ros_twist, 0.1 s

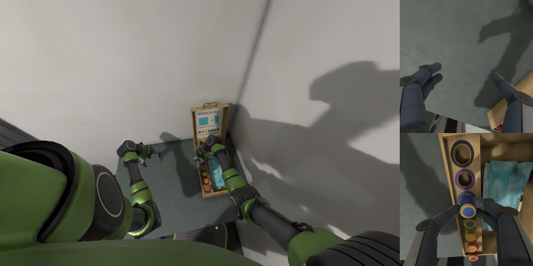R 496 88 122, 0 0 -100, 38 -93 0, 20, tips 0 -18 145, 12 19 146, -12 20 147. L 406 406 167, 0 0 -100, 73 -68 0, 89, tips 0 53 146, 12 -53 147, -12 -52 147. Base. Camera 104 17 1016, 56 12 -82, 22 -98 0

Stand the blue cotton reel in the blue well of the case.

right_twist: {linear: {x: 0.001, y: 0.002, z: -0.027}, angular: {x: 0.00, y: 0.00, z: 0.00}}
right_gripper: {position: 0.006}
right_thumb: {thumb_x: 0.000, thumb_y: 0.000, thumb_z: 0.000}
right_index: {index_x: 0.000, index_y: 0.000, index_z: 0.000}
right_middle: {middle_x: 0.000, middle_y: 0.000, middle_z: 0.000}
left_twist: {linear: {x: 0.000, y: 0.000, z: 0.000}, angular: {x: 0.00, y: 0.00, z: 0.00}}
left_gripper: {position: 0.089}
left_thumb: {thumb_x: 0.000, thumb_y: 0.000, thumb_z: 0.000}
left_index: {index_x: 0.000, index_y: 0.000, index_z: 0.000}
left_middle: {middle_x: 0.000, middle_y: 0.000, middle_z: 0.000}
cmd_vel: {linear: {x: 0.000, y: 0.000}, angular: {z: 0.00}}
